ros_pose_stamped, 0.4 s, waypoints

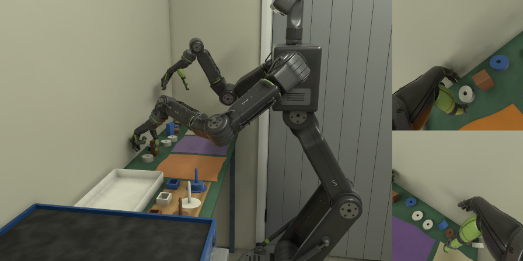R 552 -174 257, 0 0 -100, 100 0 0, 96, tips 15 -12 123, 21 106 124, 4 106 125, -13 107 122, -28 104 102. L 607 140 54, 0 -1 -100, -100 8 0, 64, tips 15 -7 125, 24 -86 125, 6 -87 125, -10 -40 66, -21 -39 60. Base. Camera 135 1478 532, 18 -94 -28, -98 -18 -2
right_pose: {position: {x: 0.5518, y: -0.1738, z: 0.2573}, orientation: {x: -0.707, y: -0.707, z: 0.001, w: 0.001}}
right_gripper: {position: 0.0960}
right_thumb: {thumb_x: 0.0149, thumb_y: -0.0120, thumb_z: 0.1231}
right_index: {index_x: 0.0211, index_y: 0.1056, index_z: 0.1242}
right_middle: {middle_x: 0.0039, middle_y: 0.1063, middle_z: 0.1253}
right_ring: {ring_x: -0.0125, ring_y: 0.1067, ring_z: 0.1216}
right_little: {little_x: -0.0282, little_y: 0.1043, little_z: 0.1022}
left_pose: {position: {x: 0.6069, y: 0.1403, z: 0.0539}, orientation: {x: 0.677, y: -0.736, z: 0.004, w: 0.003}}
left_gripper: {position: 0.0640}
left_thumb: {thumb_x: 0.0145, thumb_y: -0.0072, thumb_z: 0.1245}
left_index: {index_x: 0.0239, index_y: -0.0860, index_z: 0.1254}
left_middle: {middle_x: 0.0063, middle_y: -0.0866, middle_z: 0.1253}
left_ring: {ring_x: -0.0097, ring_y: -0.0400, ring_z: 0.0662}
left_little: {little_x: -0.0215, little_y: -0.0387, little_z: 0.0596}
base: {forward: 0.0000, left: 0.0000, turn_left: 0.000}

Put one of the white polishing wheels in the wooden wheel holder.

right_pose: {position: {x: 0.5517, y: -0.1737, z: 0.2573}, orientation: {x: -0.707, y: -0.707, z: 0.002, w: 0.000}}
left_pose: {position: {x: 0.6065, y: 0.1383, z: 0.0176}, orientation: {x: 0.677, y: -0.736, z: 0.004, w: 0.003}}
left_gripper: {position: 0.0634}
left_thumb: {thumb_x: 0.0146, thumb_y: -0.0073, thumb_z: 0.1245}
left_index: {index_x: 0.0238, index_y: -0.0869, index_z: 0.1254}
left_middle: {middle_x: 0.0062, middle_y: -0.0871, middle_z: 0.1252}
left_ring: {ring_x: -0.0098, ring_y: -0.0399, ring_z: 0.0654}
left_little: {little_x: -0.0213, little_y: -0.0386, little_z: 0.0595}
base: {forward: 0.0000, left: -0.0001, turn_left: 0.000}
